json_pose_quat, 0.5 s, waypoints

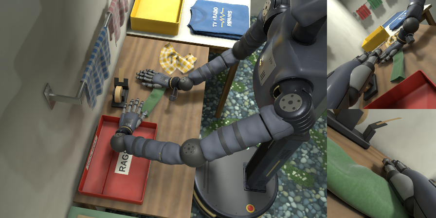R 551 -241 737, 42 -14 -89, 85 -29 45, 29, tips 52 104 74, 27 143 97, 4 153 102, -17 145 98, -40 123 85. L 583 71 882, -3 -37 -93, 8 92 -37, 30, tips 56 -104 74, 27 -144 97, 4 -153 102, -17 -144 98, -40 -123 85. Base. Camera 427 765 2099, 3 -54 -84, -99 -10 3
{"right": {"position": [0.551, -0.241, 0.737], "rotation": [0.185, 0.792, 0.566, 0.136], "gripper": 0.029, "thumb": [0.052, 0.104, 0.074], "index": [0.027, 0.143, 0.097], "middle": [0.004, 0.153, 0.102], "ring": [-0.017, 0.145, 0.098], "little": [-0.040, 0.123, 0.085]}, "left": {"position": [0.583, 0.071, 0.882], "rotation": [0.005, -0.043, -0.981, 0.189], "gripper": 0.030, "thumb": [0.056, -0.104, 0.074], "index": [0.027, -0.144, 0.097], "middle": [0.004, -0.153, 0.102], "ring": [-0.017, -0.144, 0.098], "little": [-0.040, -0.123, 0.085]}, "base": [0.000, 0.000, 0.000]}

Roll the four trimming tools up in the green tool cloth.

{"right": {"position": [0.550, -0.241, 0.751], "rotation": [0.188, 0.791, 0.566, 0.133], "thumb": [0.054, 0.105, 0.075], "ring": [-0.017, 0.145, 0.097]}, "left": {"position": [0.584, 0.071, 0.882], "thumb": [0.057, -0.104, 0.074]}}
